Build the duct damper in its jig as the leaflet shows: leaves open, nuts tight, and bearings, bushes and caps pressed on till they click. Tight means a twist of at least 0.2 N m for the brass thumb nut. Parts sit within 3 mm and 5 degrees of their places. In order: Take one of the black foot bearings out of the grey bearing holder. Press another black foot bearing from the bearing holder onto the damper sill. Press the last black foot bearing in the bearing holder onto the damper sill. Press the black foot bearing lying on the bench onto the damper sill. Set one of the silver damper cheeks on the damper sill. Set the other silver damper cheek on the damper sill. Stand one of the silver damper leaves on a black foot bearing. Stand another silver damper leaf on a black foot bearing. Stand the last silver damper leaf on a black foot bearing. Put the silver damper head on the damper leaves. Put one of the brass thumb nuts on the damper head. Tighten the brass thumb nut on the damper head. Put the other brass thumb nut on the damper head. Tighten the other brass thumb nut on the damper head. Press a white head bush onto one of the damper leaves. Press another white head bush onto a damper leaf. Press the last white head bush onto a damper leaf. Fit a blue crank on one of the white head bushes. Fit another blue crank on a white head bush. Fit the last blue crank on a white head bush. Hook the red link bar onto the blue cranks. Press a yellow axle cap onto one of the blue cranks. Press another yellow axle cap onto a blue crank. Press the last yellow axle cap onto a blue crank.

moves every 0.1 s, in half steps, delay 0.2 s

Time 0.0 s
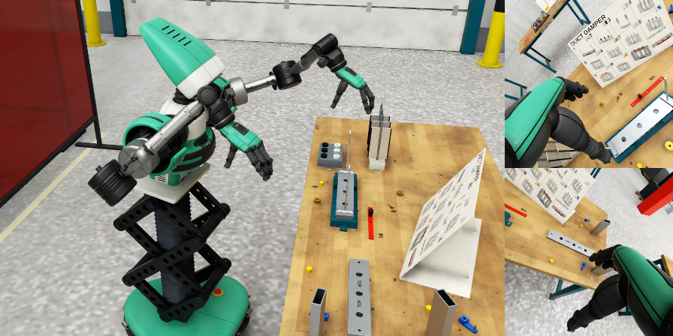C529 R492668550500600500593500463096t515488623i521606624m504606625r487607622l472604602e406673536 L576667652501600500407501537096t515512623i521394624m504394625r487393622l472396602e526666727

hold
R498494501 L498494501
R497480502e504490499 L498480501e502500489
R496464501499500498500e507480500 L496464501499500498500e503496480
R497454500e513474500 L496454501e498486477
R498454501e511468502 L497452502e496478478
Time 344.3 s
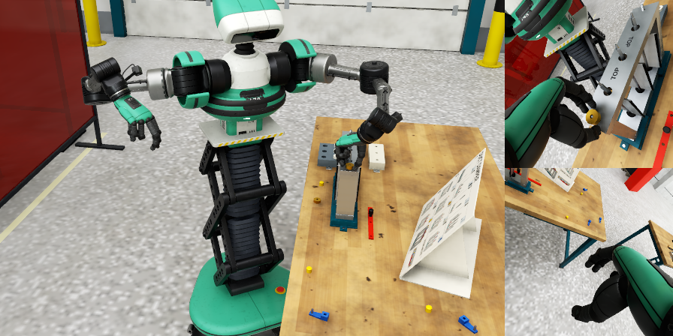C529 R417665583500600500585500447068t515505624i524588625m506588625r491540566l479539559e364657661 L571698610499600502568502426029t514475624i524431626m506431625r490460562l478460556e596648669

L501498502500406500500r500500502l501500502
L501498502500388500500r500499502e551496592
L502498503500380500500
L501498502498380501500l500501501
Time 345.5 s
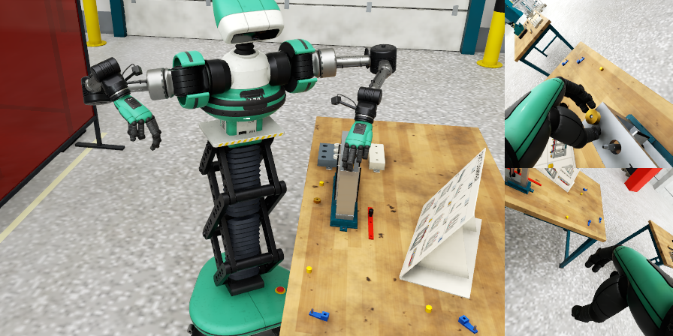C529 R417665583500600500585500447068t515505624i524588625m506588625r491540566l479539559e364657661 L572698610499600499524501597029t514475624i523432625m507431625r490460566l478461559e611645711

L500498500500400497500
L499498498500392497500
L500498497500386497500e475470401
L500498497500382497500
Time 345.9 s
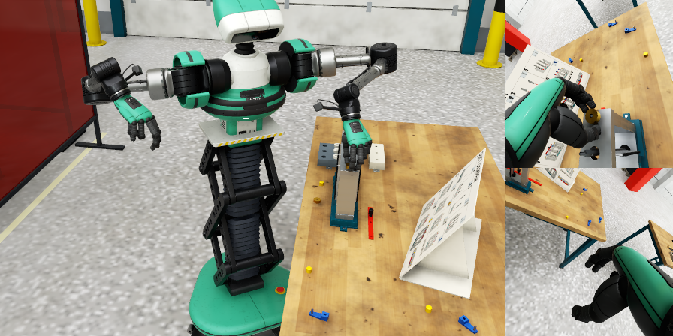C529 R417665584500600500585500447068t515505624i524588625m506588625r491540566l479539559e364657661 L571698610499600498453501588029t514475624i523432625m507431625r490460566l478461559e610642702

L502498499502380496500
L498498501502392496500t501495500i500504500m500505500e451490399
L498498501503414498500i500510500m500510500e451470424
L500498503503442498500t500495500i500506500m500504500e462466453
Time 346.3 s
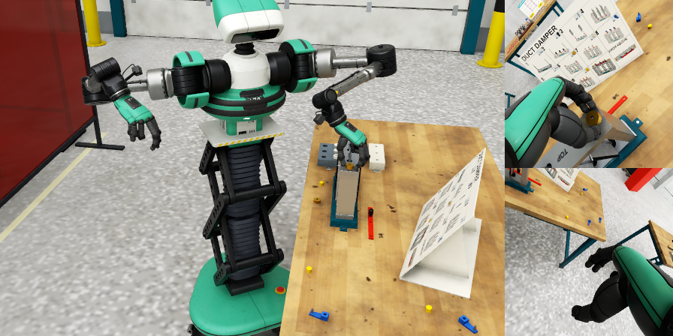C529 R417665583500600500585500447068t515505624i524588625m506588625r491540566l479539559e364657661 L572698610501600498403501524027t515474624i523433625m507432625r490460566l478461559e602638681

L501498502503472498500t500501500i500502500m500502500
Lt502494498r500500499
Lt502488497i499504498m499504498r500500497l501499498
L501498502500516500500t503484496i499506498m499506498e503488510
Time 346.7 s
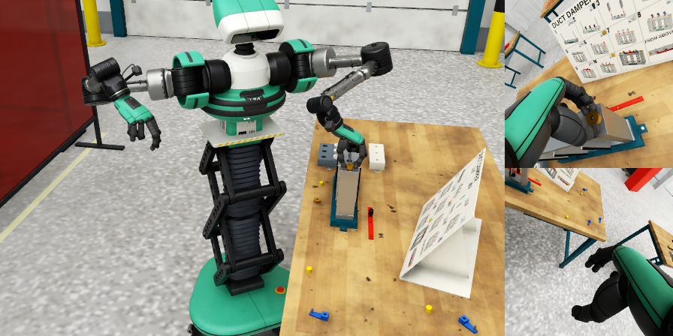C529 R417665583500600500585500447068t515505624i524588625m506588625r491540566l479539559e364657660 L571698610502600500400502498020t514472624i524437626m507438625r490460566l478461559e597634675

L502498499500540500500r500500497l501499497
L503500500500570500500i499507498r500500497
L503500500500598503500t501486496r500500497l500500498
L503500500500614503500r500500497l500500498
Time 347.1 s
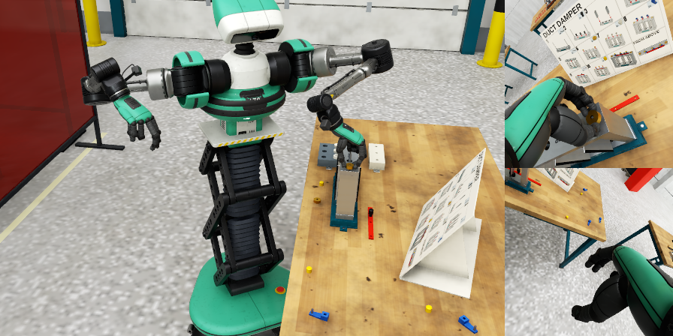C529 R417665583500600500585500447068t515505624i524588625m506588625r491540566l479539559e364657661 L571698610502600499403502526018t515471624i523437625m506439625r490460562l479460556e600633680

L502502499500620503500r500500497l500500498
L500502500498616501500e533528608
L500500500498608501500t500486496r500499497l500499498
L500502500500602503500
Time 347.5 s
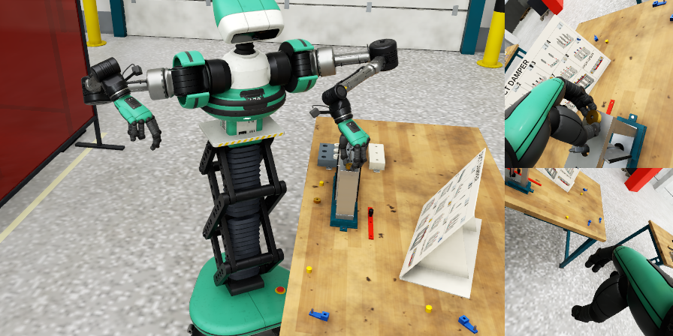C529 R417665584500600500585500447068t515505624i524588625m506588625r491540566l479539559e364657661 L572698610501600499455501589017t516470624i523437625m506440625r490460559l479460554e609638702

L500502500498596504500
L500500500498590504500r500499499l500499499
L500500500500586503500
L500502500500586503500e498498481
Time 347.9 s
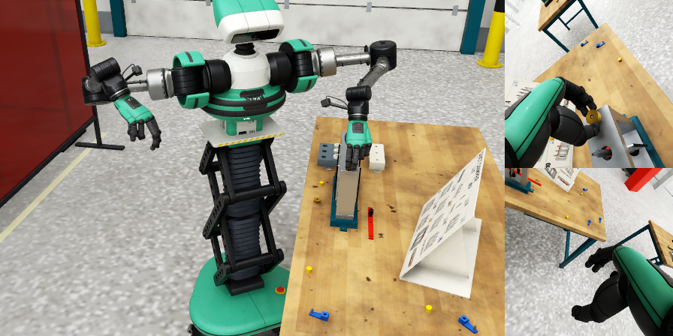C529 R417665583500600500585500447068t515505624i524588625m506588625r491540566l479539559e364657661 L572698610500600499531501595017t515470624i524436625m506439625r490458557l478458552e611643711

L500502500500586503500i499509497r499499499
L500500500500592503500
L500502500500606503500
L500502500500618503500e478508401
